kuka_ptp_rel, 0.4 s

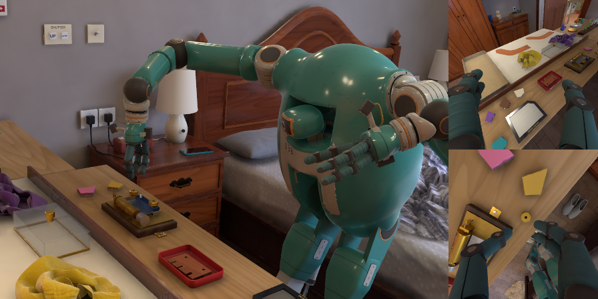R joints 69 83 -62 107 -93 77 5, 447 -352 77, 1 1 -100, -81 -59 -1, 35, tips 0 -27 145, 12 25 146, -12 25 147. L joints 12 58 35 134 -97 66 -102, 445 309 307, 76 -50 -41, -61 -78 -17, 126, tips 0 75 145, 12 -74 147, -12 -74 147. Torso joints 453. Base. Camera 1176 919 630, -61 -73 -31, -78 62 7

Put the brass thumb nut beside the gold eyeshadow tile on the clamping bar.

R: PTP_REL {A1 -2.67, A2 -0.79, A3 -1.07, A4 -1.29, A5 -2.11, A6 -3.06, A7 -18.73}
R: GRIP(35.0)
